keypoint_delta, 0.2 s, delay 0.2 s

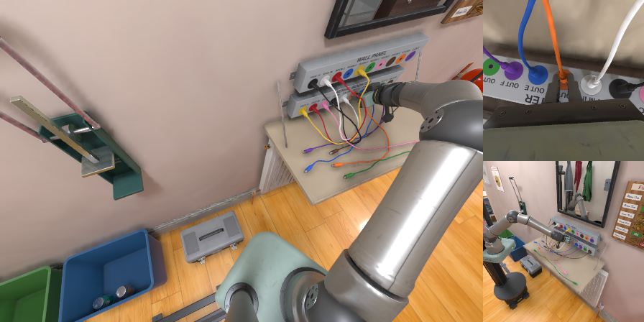R 493 519 643, -12 65 75, -90 26 -36, 12. Camera 1475, 0 85 52, 100 0 0

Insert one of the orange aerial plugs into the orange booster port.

R500500499514496506487504496
